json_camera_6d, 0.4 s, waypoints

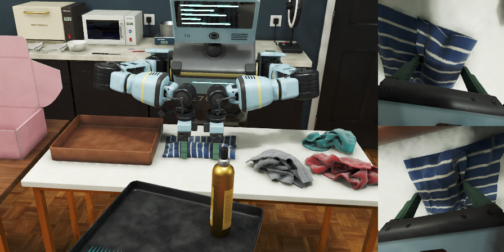R -15 81 1376, 0 91 42, 4 -42 91, 100. L 97 86 1368, 0 90 43, -4 43 -90, 98. Base. Camera 1477, 1 -90 -43
{"right": {"position": [-0.015, 0.081, 1.376], "rotation": [-0.999, -0.020, 0.038, 0.043, -0.420, 0.906], "gripper": 0.100}, "left": {"position": [0.097, 0.086, 1.368], "rotation": [0.999, 0.021, -0.034, -0.040, 0.429, -0.903], "gripper": 0.098}, "base": [0.000, 0.000, 0.000]}

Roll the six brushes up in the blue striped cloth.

{"right": {"position": [-0.016, 0.083, 1.373], "rotation": [-0.999, -0.020, 0.038, 0.043, -0.417, 0.908], "gripper": 0.094}, "left": {"position": [0.096, 0.089, 1.365], "rotation": [0.999, 0.018, -0.036, -0.040, 0.420, -0.907], "gripper": 0.092}, "base": [0.000, 0.000, 0.000]}
